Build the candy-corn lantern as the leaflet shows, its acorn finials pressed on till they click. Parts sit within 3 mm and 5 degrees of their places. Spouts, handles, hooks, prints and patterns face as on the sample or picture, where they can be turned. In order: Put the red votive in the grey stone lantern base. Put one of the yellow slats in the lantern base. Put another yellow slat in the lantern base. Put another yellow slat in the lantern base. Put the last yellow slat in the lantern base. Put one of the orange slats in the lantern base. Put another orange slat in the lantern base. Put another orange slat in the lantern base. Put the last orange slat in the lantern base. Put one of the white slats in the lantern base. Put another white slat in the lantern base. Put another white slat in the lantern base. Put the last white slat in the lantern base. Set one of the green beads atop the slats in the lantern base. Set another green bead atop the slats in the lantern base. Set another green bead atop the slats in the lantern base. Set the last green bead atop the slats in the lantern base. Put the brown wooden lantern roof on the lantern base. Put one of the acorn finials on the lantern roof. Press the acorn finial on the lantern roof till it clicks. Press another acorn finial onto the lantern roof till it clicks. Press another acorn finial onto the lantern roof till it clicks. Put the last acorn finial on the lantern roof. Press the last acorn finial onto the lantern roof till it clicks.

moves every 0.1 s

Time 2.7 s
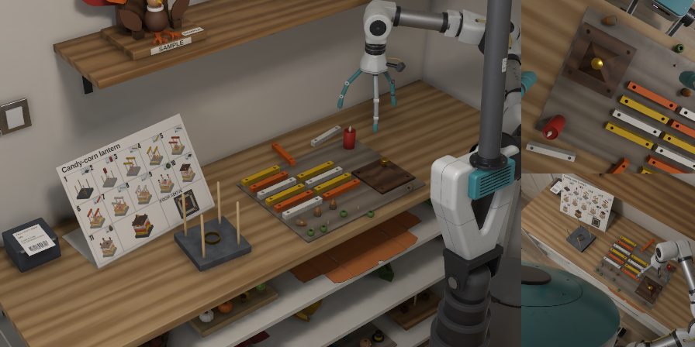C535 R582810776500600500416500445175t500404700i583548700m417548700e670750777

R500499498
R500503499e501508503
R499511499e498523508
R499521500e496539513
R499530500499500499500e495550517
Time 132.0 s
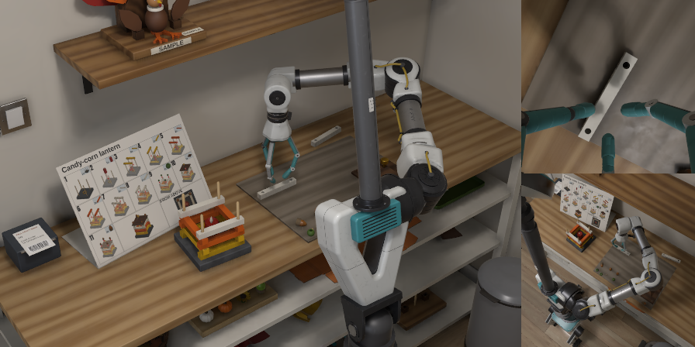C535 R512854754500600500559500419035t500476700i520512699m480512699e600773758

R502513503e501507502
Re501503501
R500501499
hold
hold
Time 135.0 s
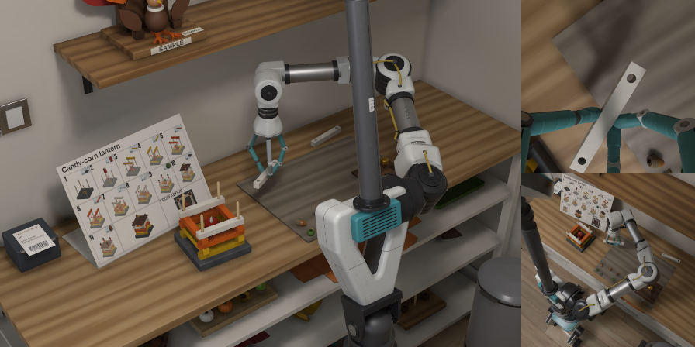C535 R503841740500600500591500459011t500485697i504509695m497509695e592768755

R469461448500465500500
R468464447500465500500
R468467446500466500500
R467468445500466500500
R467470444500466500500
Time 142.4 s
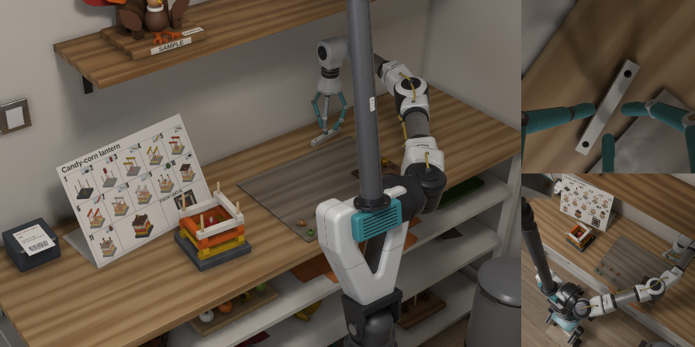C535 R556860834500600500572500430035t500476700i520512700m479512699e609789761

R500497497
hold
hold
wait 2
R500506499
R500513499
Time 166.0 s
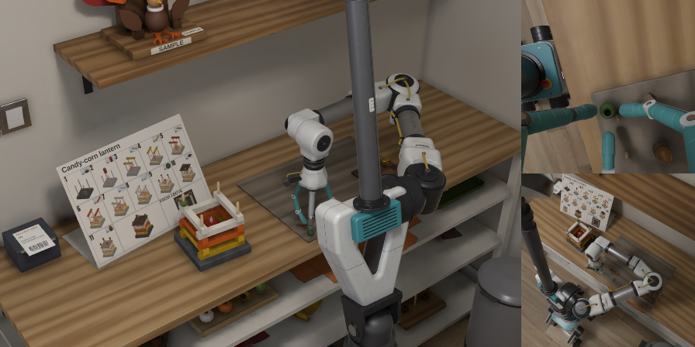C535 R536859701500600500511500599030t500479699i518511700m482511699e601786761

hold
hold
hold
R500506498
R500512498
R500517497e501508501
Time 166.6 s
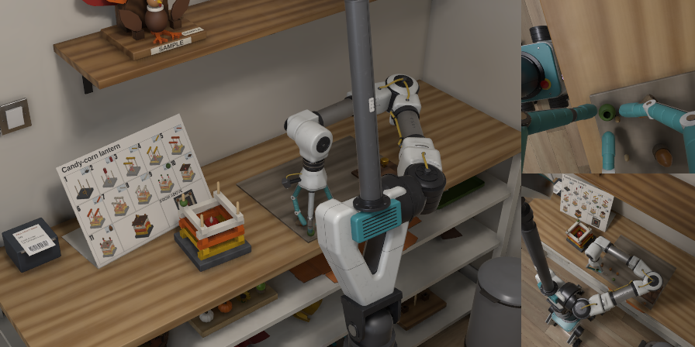C535 R535860701500600500511500599030t500479699i518511700m482511699e600787761

R500517497
R499512498
hold
hold
Rt500502500i498498500m502498500
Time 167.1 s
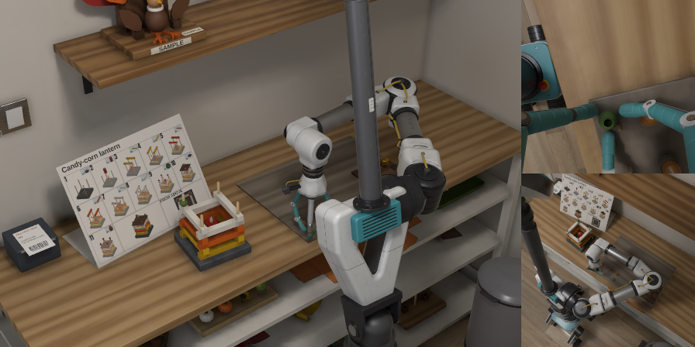C535 R535865701500600500511500599030t500479699i518511700m482511699e599789761

Rt500504500i496497500m504497500
Rt500504500i496498500
Rt500504500i495498500m504498500
Rt500504500i496498500m504498500
Rt500504500
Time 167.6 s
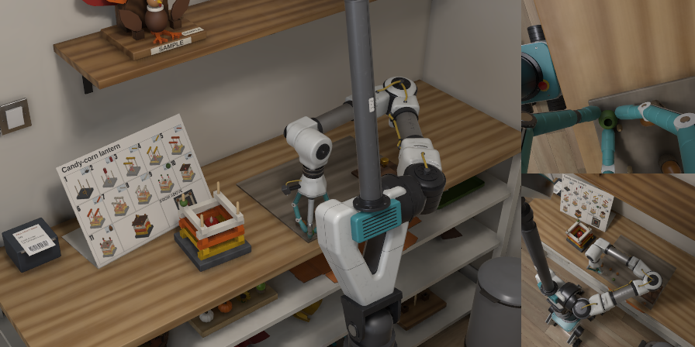C535 R535865701500600500511500599020t500484699i514508700m486508700e599789761

Rt500503499i495497498m505497498
Rt500507497i490494495m510494495
Rt500508497i487493495m512492495
Ri488494496m511493496
Rt500508497i489494496
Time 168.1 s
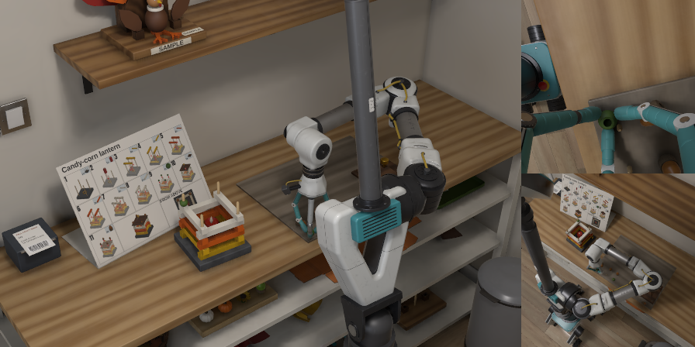C535 R535865701500600500511500599017t500485699i512507699m487507699e599789761

hold
hold
R500487498
R498473498
R490456495
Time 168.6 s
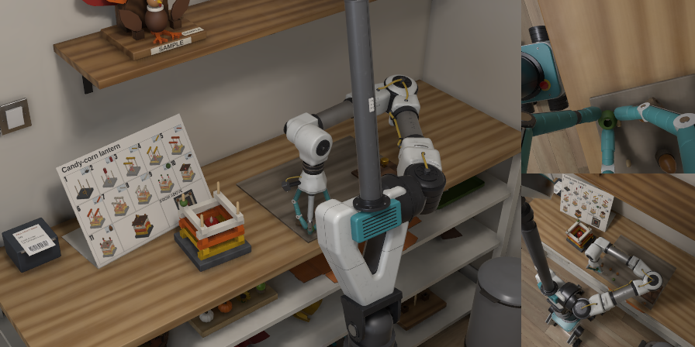C535 R535860701500600500511500599017t500485698i512507699m487508699e600787761

R480445491
R466441485e467465489
R456442481e456464485
R448446477e448466481
R443451475e445470478
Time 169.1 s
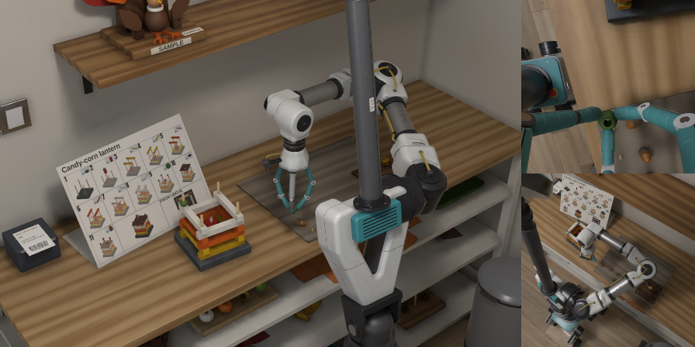C535 R522840696500600500511500599017t500485698i512507699m487508699e585774756

R440455474e444472474
R439458474e445474471
R437461473e446476469
R435464473
R433468472
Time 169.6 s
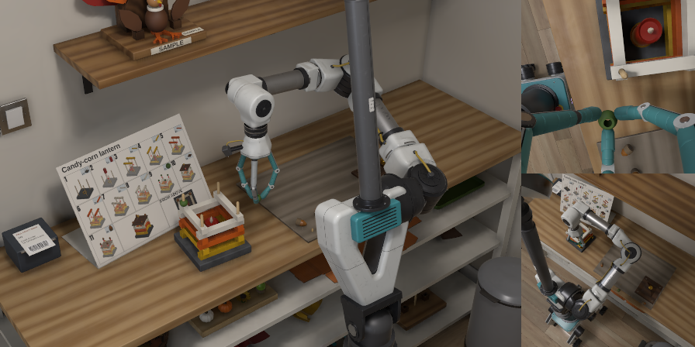C535 R494822685501600500511500599017t500485698i512507699m487508699e562763744

R432472471
R431478470
R432485471
R439497474
R449507479
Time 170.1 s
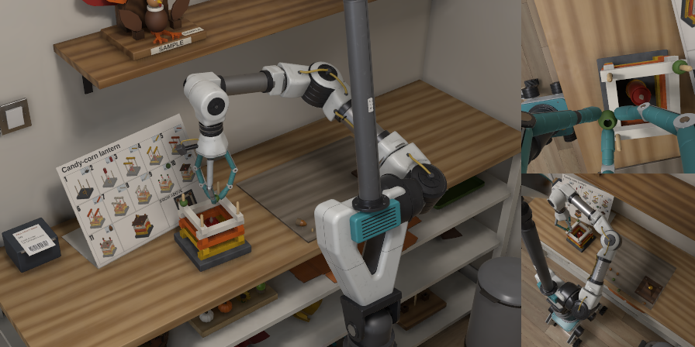C535 R470815675501600500511500599017t500485698i512507699m487508699e540759725

R465516485
R480519491
R491514495
hold
hold
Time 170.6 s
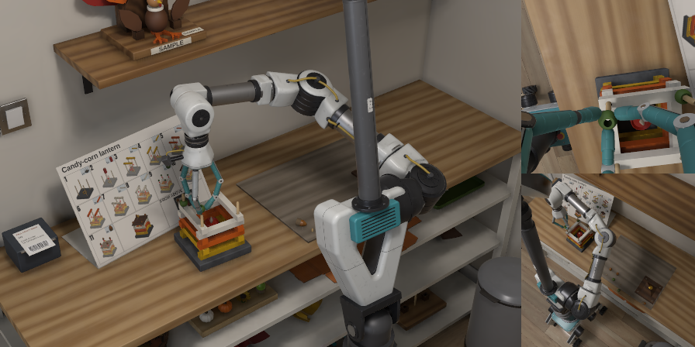C535 R460821671500600500511500599017t500485698i512507699m487508699e533762720

hold
R501500499
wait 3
R501499500
hold
hold
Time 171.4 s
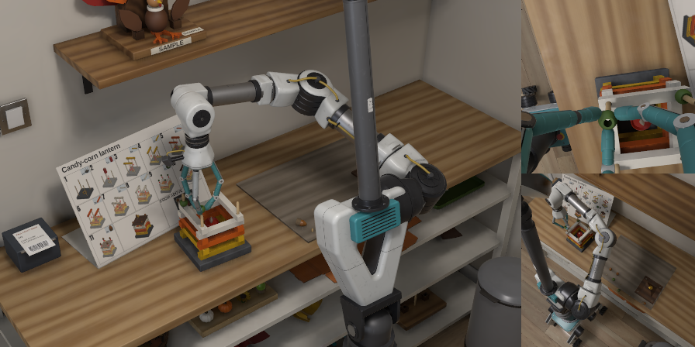C535 R460821671500600500511500599017t500485698i512507699m487508699e534763720

R501500499
hold
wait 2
R501503499
R501507499
R501511500e501503504
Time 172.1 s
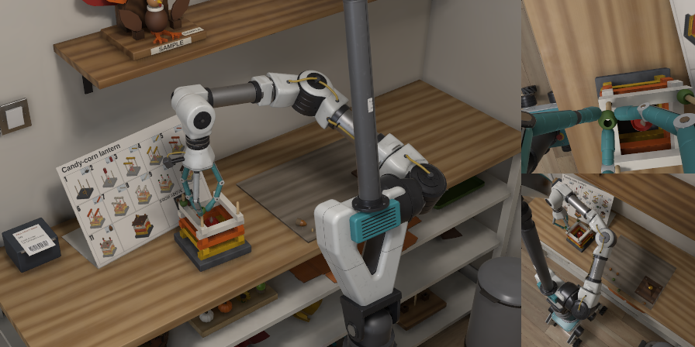C535 R461823671500600500511500599017t500485698i512507699m487508699e534763721

R500513500
R500518499
R500524498
R500525499
R500520499t500505499i492495497m509494497
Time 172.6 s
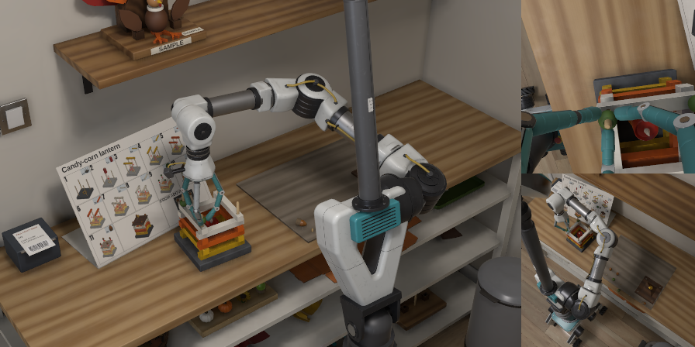C535 R460831671500600500511500599017t500485698i512507699m487508699e533766722

R500512499t500502500i497498499m503498499
Rt500499500i501500500m499500500
Ri501501500m499501500
Rt500498499i502501500m498501500
Rt500498500i502501500m498501500
Rt500497500i502501500m498501500
Ri503502500m498502500
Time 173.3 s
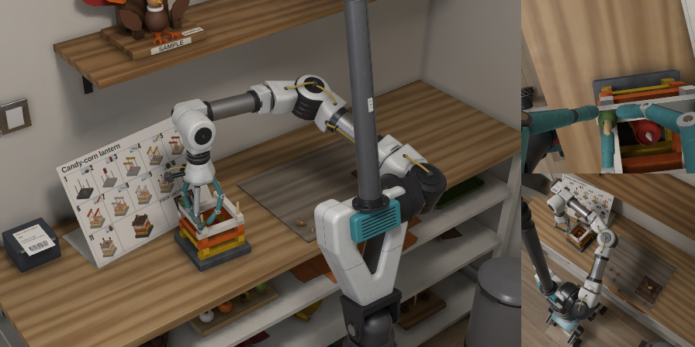C535 R460834671500600500511500599025t500481699i516509699m483509699e533768723

Rt500498501i503502500m498501500
hold
Rt500499501
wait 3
R501486499
R501472499
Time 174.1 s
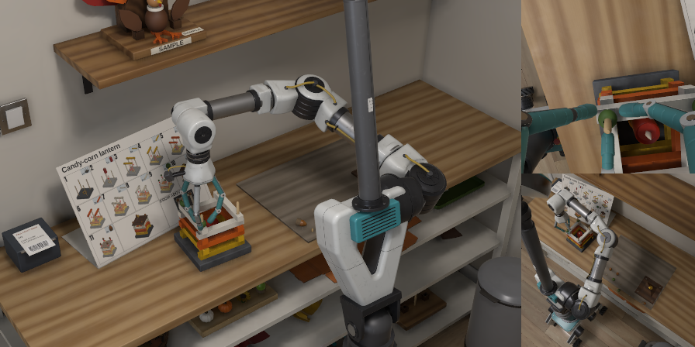C535 R460832671500600500511500599029t500479700i518511699m482510699e533767723

R503456500
R507449502
R519454509500499500500
R534466516500498500500
R550484525
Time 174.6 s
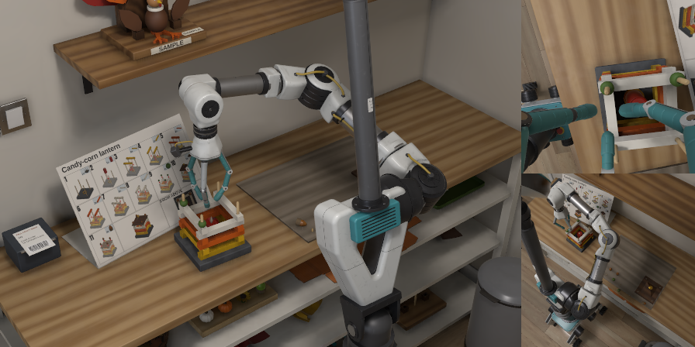C535 R467816675500600500510500599029t500479700i518511699m482510699e538760723

R561499531500497500500
R568509534500497499500e556506549
R570515534500497499500
R570517534500497499500
R570520533500497499500
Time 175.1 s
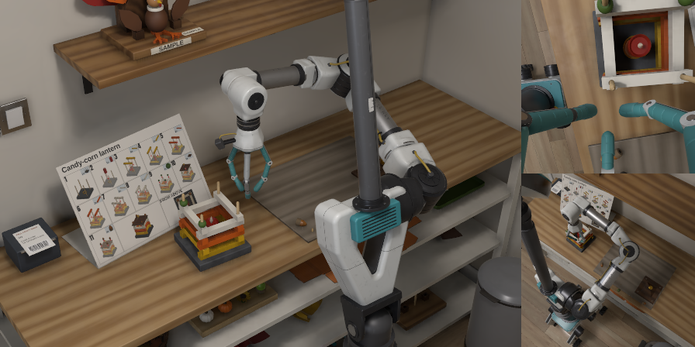C535 R494820689499600500506500600029t500479700i518511699m482510699e560762742

R569521534500497499500
R568522534501497499500e568523533
R568523533501497499500e571524528
R568524533500497499500e574527523
R567525533500497499500e578529518
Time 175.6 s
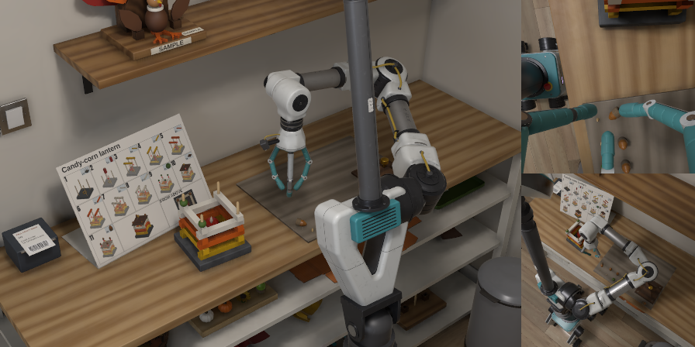C535 R522829704499600500502500600029t500479700i518511699m482510699e589771756

R567526532500497499500e582530512
R566527532500497499500
R566529532500497499500
R564532531500497499500
R560536529501497499500
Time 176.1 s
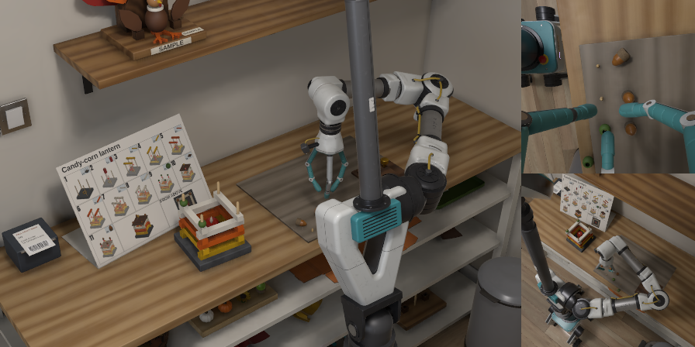C535 R549841717499600499498501600029t500479700i518511699m482510699e623784758

R549541523501497499500e572533482
R536543516501497499500e556528483
R521539509e535519487
R510531503e519514492
R503519500e510510496
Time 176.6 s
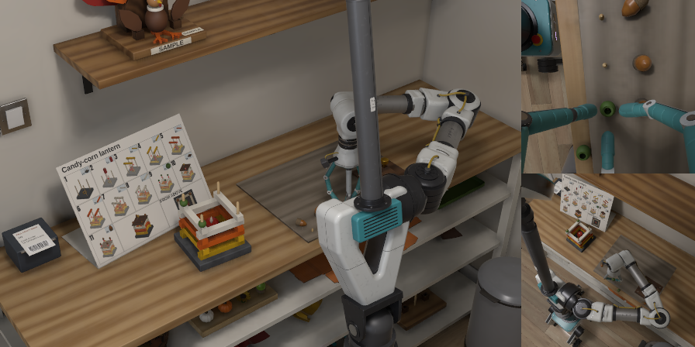C535 R561857723500600500494500600029t500479700i518511699m482510699e643794753

hold
hold
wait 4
R499498499
R498498499
hold
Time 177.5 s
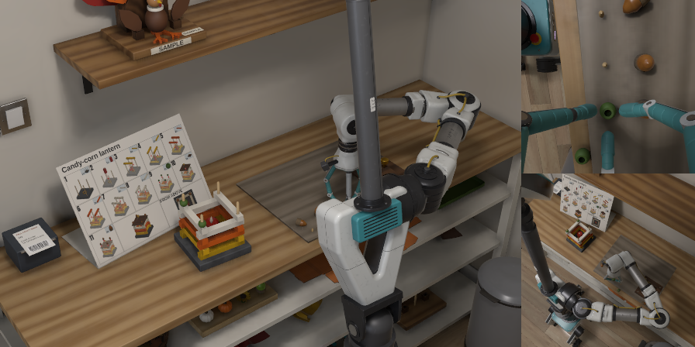C535 R561859723500600500495500600029t500479700i518511699m482510699e643796753

hold
hold
R500506498
R500513498
R500518498
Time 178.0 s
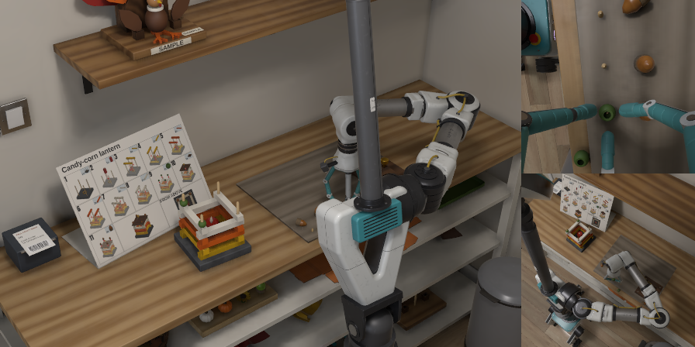C535 R561860723500600500495500600029t500479700i518511699m482510699e643796753

R500517499
R499512499
hold
hold
R500500498t500503500i498499500m502499500
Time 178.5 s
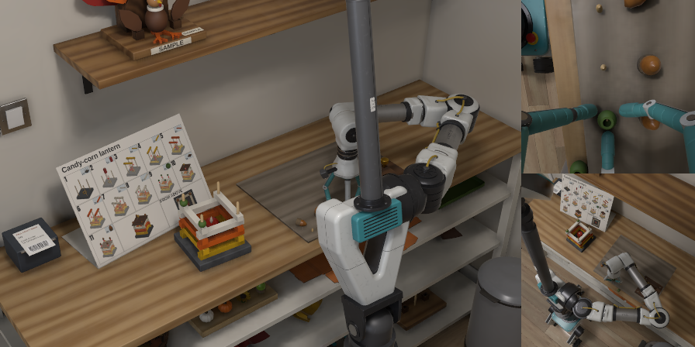C535 R561865723500600500495500600029t500479700i518511699m482510699e643799753

Rt500506500i496498500m504498500
Rm504498500
Rt500506500i496498500m504498500
Ri496498500m504498500
Rt500502499i499499499m502499499
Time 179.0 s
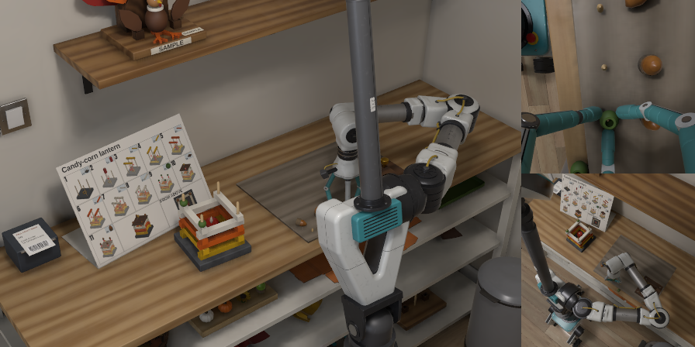C535 R561865723500600500495500600019t500486700i514509700m486508700e644799753

Rt500505497i494496497m507496497
Rt500509496i488493495m512493495
Rt500510497
hold
hold
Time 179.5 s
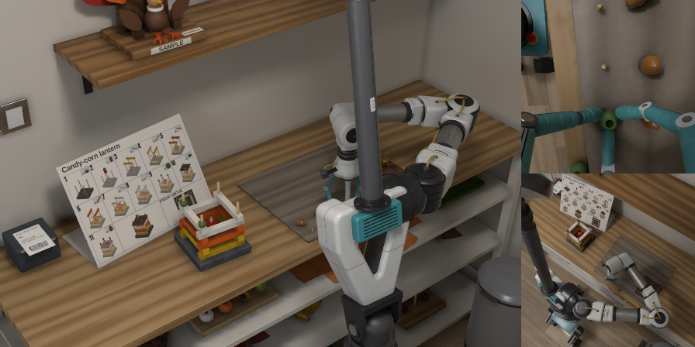C535 R561865723500600500495500600017t500487699i514508699m487508699e644799753

R499486499
R498471499t500508497m512493496
R490454498e489480503
R480443495e475473508
R463441493e456470514
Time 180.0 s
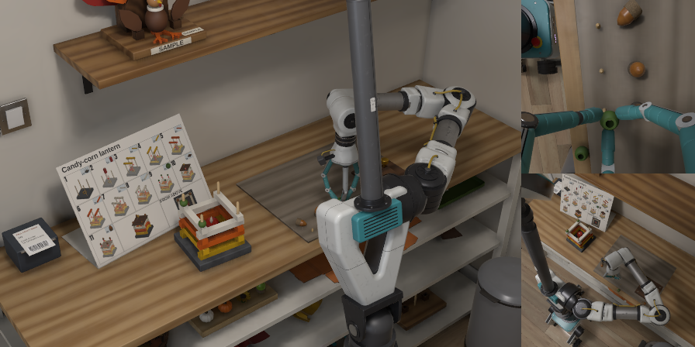C535 R557851723500600500495500600017t500487699i514508699m487508699e640793755

R449445491e439468515
R438452488e429470514
R431458487e425470509
R428464486e424474504
R426468486e425475498
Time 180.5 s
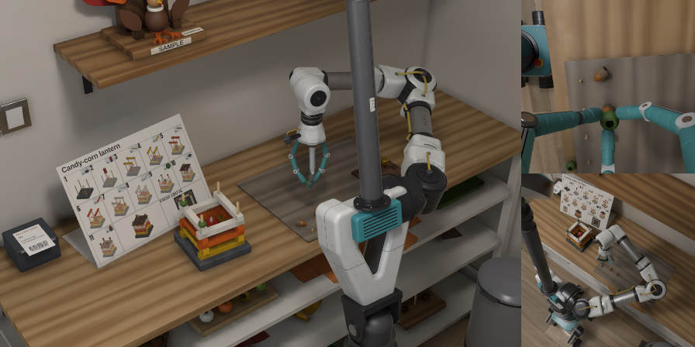C535 R531833719500600500495500600017t500487699i514508699m487508699e610780759

R425472486e425479493
R423476486e428482489
R422479486e430483484
R422482486
R422485485
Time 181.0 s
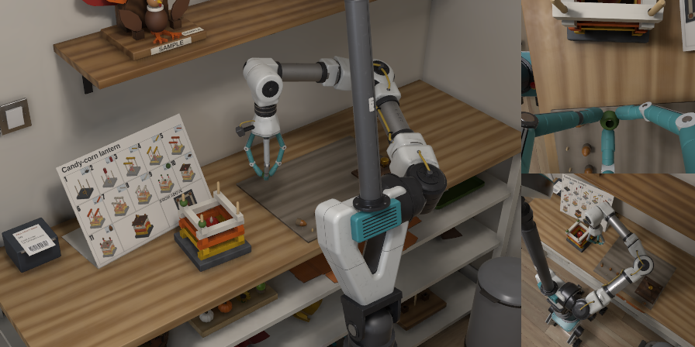C535 R503825714501600500495500600017t500487699i514508699m487508699e579771754

R423489485
R428492487
R436494489
R450496491
R463497492
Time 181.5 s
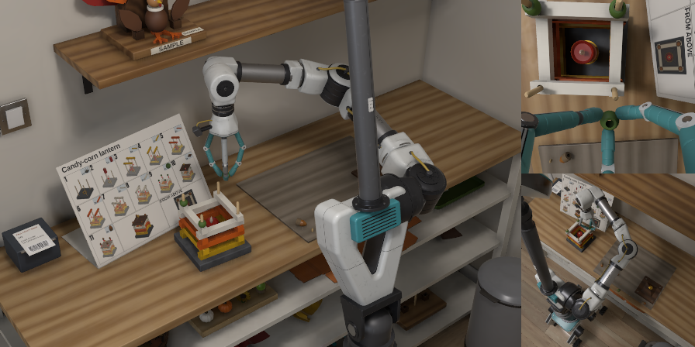C535 R474822709501600500495500600017t500487699i514508699m487508699e555769743

R478498495
hold
Rt500507498i488494496m513494495
hold
hold
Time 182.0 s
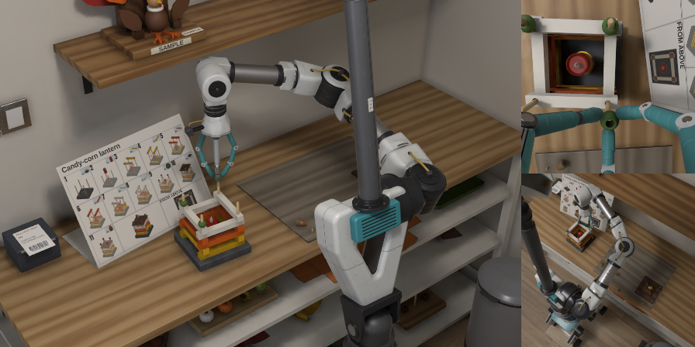C535 R470821709500600500495500600017t500487699i514508699m487508699e551769740

R500503498
R500508498
R500511498
R500514498
R500519498
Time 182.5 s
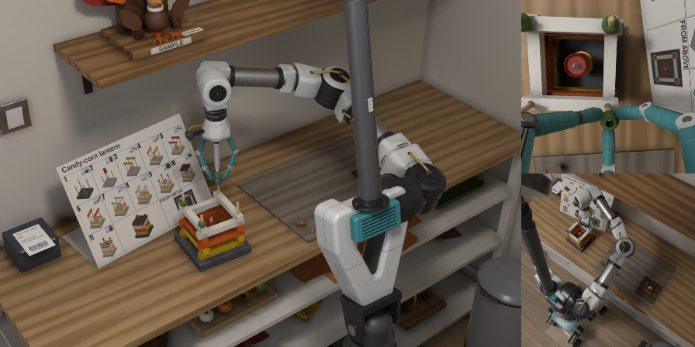C535 R470825709500600500495500600017t500487699i514508699m487508699e551770741

R500524498
R500525499
R500521499t500506499i491495497m509495497
R500512498t500502499i497498499m503498499
R500506498t500499500i500501500m499500500
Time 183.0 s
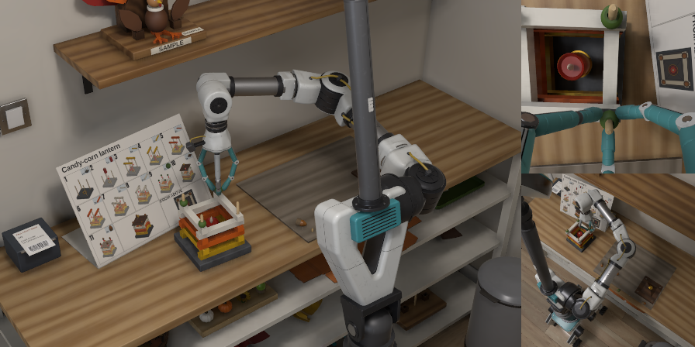C535 R470833709500600500495500600017t500486699i514508699m487508699e551775742

Ri501501500m499501500
Rt500498500i502501500m499501500
Rt500498500i502501500m498501500
Rt500496500i503502500m497502500
Rt500496500i502501500
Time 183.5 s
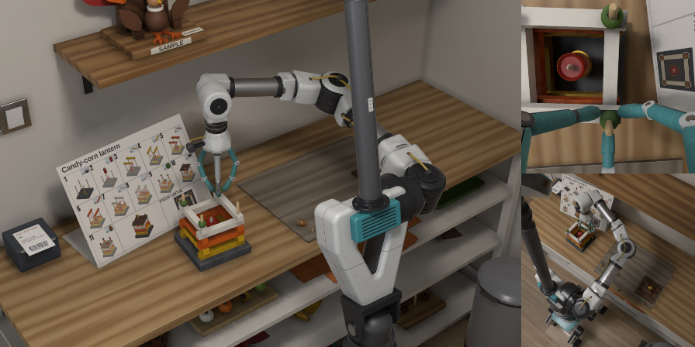C535 R470834709500600500495500600024t500483699i517510699m484510699e551775743

Rt500496500
Rm499500500
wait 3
Ri501500500
hold
hold
R500485499e500491497
R500471499
R500463498
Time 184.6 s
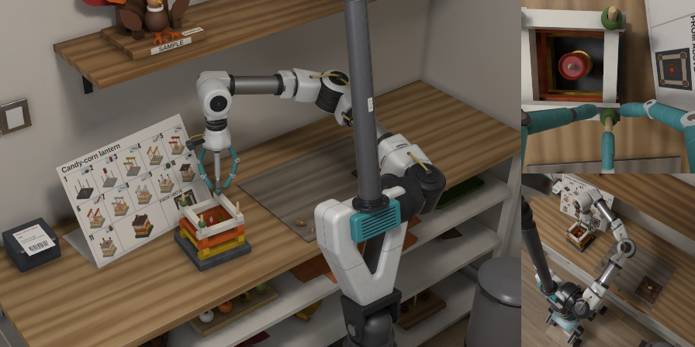C535 R470831709500600500495500600030t500479699i519511699m482510699e551773742

R500466498
R499477498
R499487499
hold
hold
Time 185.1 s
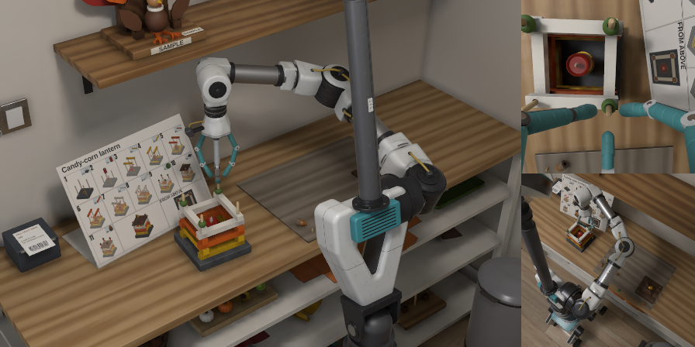C535 R470822709500600500495500600030t500479699i519511699m482510699e551768740

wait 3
R500500499
Re500500500
Re500498499
Re501496498
R500500498
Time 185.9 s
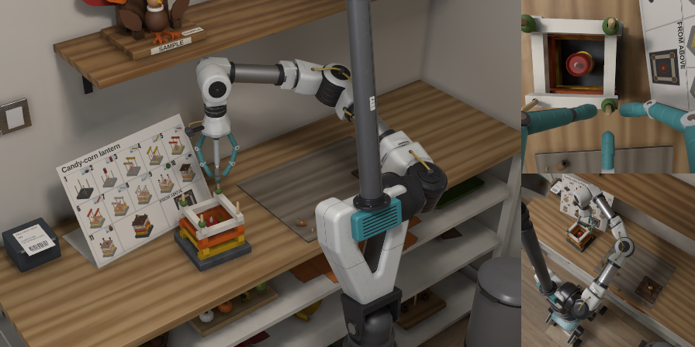C535 R470822709500600500495500600030t500479699i519511699m482510699e551767739

Re502495498
Re503494498
Re503491496
R500500498e503490496
Re503490496
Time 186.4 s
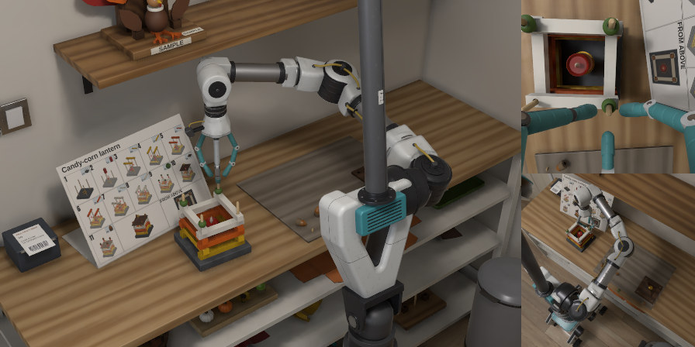C535 R470822709500600500495500600030t500479699i519511699m482510699e552764738

Re502490496
Re503489496
Re503487495
Re504487496
Re503487496
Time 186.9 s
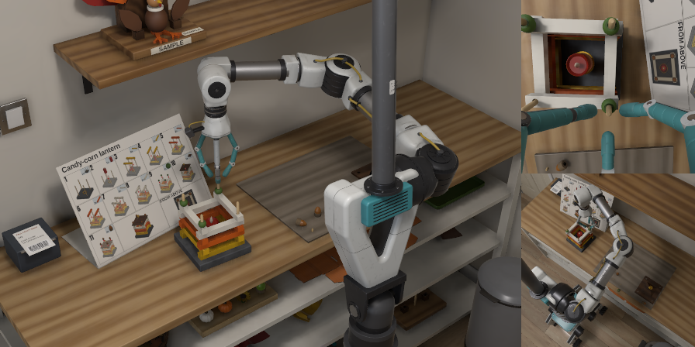C535 R470822709500600500494500600030t500479699i519511699m482510699e554758736

Re502489496
Re502488496
Re502486495
Re501486495
Re501486496
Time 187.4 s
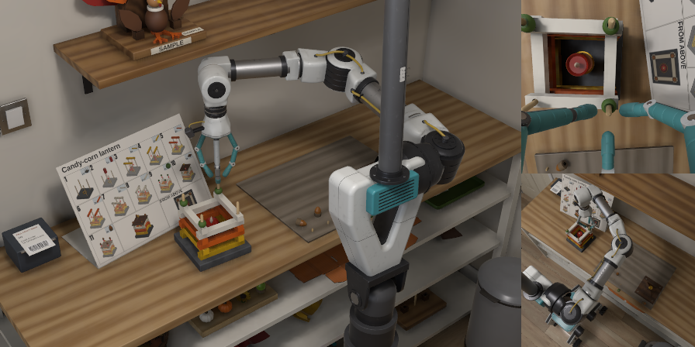C535 R470822709500600500495500600030t500479699i519511699m482510699e555753734

Re501487496
Re500486496
Re500486496
R500498498e501486497
Re500487497
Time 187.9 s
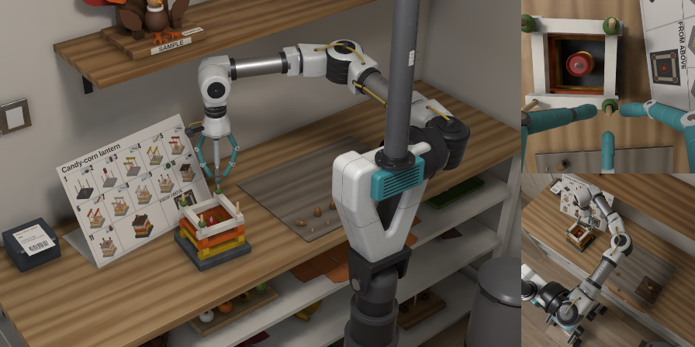C535 R470822709500600500495500600030t500479699i519511699m482510699e555746733

Re500487497
Re499486497
Re499487497
Re499489498
R500499499e499490498
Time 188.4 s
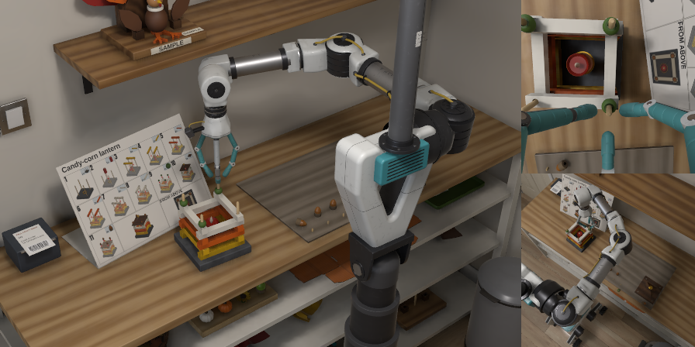C535 R470822709500600500495500600030t500479699i519511699m482510699e555741732

Re500491499
Re499492498
R500499498
Re498494498
hold
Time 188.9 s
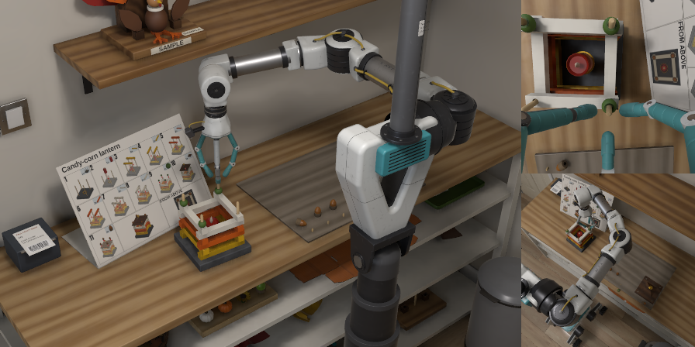C535 R470822709500600500495500600030t500479699i519511699m482510699e555737731

hold
hold
hold
hold
R512497500t500501500i497499500m503499500
R526498502501500502500t500506499i492496498m508495498
